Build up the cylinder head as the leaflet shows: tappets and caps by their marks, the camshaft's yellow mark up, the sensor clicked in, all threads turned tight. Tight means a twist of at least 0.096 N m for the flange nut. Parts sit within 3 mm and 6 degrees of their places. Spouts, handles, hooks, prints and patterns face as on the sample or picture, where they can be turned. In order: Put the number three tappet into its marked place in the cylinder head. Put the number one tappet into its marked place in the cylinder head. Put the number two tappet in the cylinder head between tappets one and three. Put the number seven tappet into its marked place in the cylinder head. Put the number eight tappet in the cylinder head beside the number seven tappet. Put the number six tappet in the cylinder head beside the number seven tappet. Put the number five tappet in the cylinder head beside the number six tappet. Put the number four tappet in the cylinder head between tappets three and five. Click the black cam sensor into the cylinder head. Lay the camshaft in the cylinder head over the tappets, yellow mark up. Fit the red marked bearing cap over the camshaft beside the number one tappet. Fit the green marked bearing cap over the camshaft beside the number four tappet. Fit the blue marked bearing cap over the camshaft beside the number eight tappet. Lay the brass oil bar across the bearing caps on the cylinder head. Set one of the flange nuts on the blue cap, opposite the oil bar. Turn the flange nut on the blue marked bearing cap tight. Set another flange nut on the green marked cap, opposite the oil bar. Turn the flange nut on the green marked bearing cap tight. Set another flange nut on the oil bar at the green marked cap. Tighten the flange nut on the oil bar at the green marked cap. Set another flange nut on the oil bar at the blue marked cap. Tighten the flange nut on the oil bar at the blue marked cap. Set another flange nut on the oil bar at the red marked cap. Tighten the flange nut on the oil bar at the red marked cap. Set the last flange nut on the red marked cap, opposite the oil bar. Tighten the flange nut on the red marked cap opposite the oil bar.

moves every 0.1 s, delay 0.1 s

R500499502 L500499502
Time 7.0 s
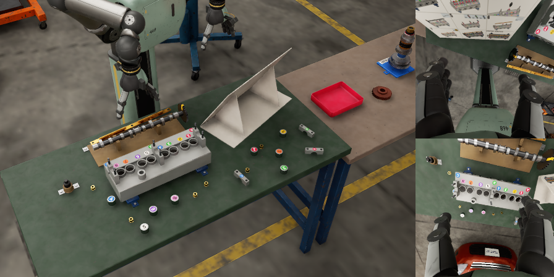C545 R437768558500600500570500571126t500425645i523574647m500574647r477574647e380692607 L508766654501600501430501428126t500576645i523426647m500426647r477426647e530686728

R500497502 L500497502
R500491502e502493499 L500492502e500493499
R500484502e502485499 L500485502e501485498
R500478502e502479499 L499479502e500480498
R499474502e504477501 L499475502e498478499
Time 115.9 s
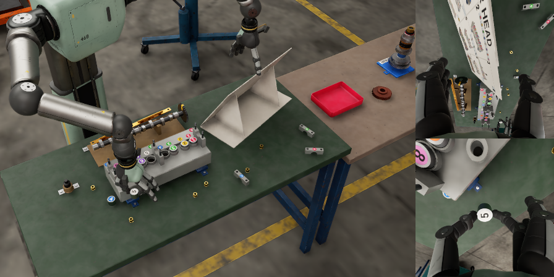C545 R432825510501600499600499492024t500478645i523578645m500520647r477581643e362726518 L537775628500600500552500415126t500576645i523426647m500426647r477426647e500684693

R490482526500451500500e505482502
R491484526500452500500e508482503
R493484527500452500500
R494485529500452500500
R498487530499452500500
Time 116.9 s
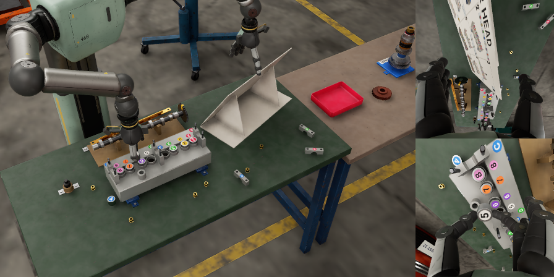C545 R434812541500600499483501599024t500478645i523578645m500520647r477578645e365710521 L537775628500600500552500415126t500576645i523426647m500426647r477426647e500684693

R520513524500473500500e538510515
R516518519500485499500e534517514
R510521513500494499500e525518510 L497499500
R504520506
R500516502
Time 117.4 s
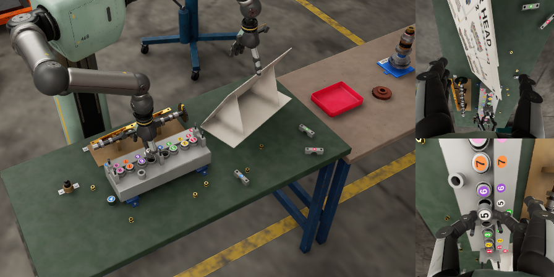C545 R444821552500600499450501587024t500478645i523578645m500520647r477578645e380714526 L537775628500600500552500415126t500576645i523426647m500426647r477426647e500684693

R499509501
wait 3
R498500500
hold
hold
R498502500500497502500
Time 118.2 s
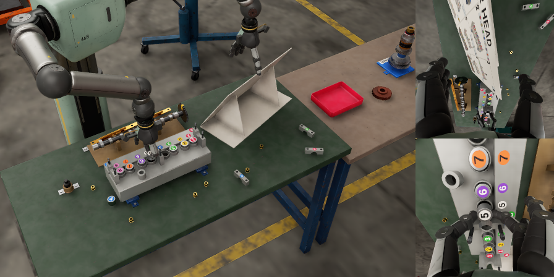C545 R444825552500600499451501587024t500478645i523578645m500520647r477578645e382717526 L537775628500600500552500415126t500576645i523426647m500426647r477426647e499684693

R498504500501495503500
R499505500501496502500
R498505500
R498505500
R498505500
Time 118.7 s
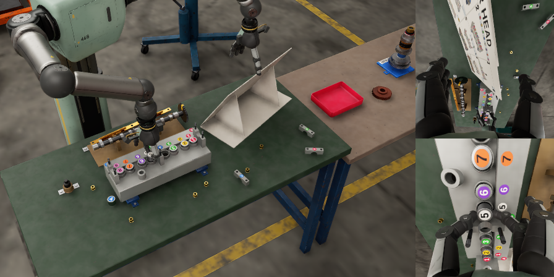C545 R444827552497600500446498584024t500478645i523578645m500520647r477578645e384718528 L537775628500600500552500415126t500576645i523426647m500426647r477426647e500684693

R498506500
R498506500
R498504500
hold
hold
